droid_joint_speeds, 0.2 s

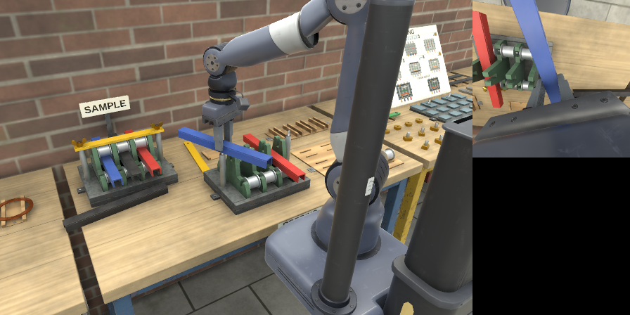R joints -27 13 99 0 68 3, 375 163 195, -1 0 -100, -40 92 1, 28. Torso joints 484. Base. Camera -374 558 633, 75 -44 -50, -50 -86 0

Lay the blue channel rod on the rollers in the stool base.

[0.39, -0.26, 0.17, -0.03, 0.09, 0.30, 1.00, 0.000, 0.000, 0.000, 0.00]
